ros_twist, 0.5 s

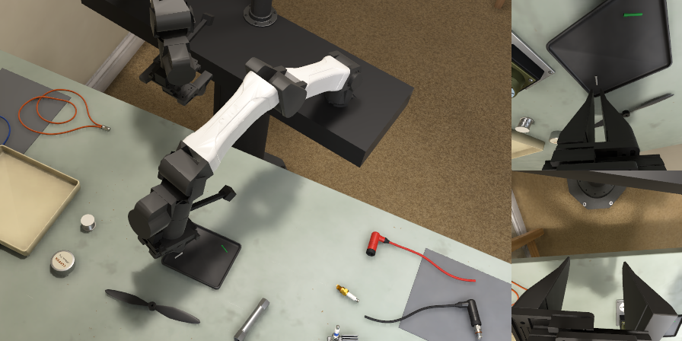R 271 19 110, -5 1 -100, -2 100 1, 75. L 583 240 43, 25 -5 -97, 25 97 1, 10. Camera 1047 643 1225, -50 -27 -82, -57 82 8

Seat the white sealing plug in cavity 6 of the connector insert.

right_twist: {linear: {x: 0.000, y: 0.000, z: 0.000}, angular: {x: 0.00, y: 0.00, z: 0.00}}
right_gripper: {position: 0.075}
left_twist: {linear: {x: -0.003, y: 0.005, z: -0.015}, angular: {x: 0.01, y: 0.07, z: 0.00}}
left_gripper: {position: 0.010}
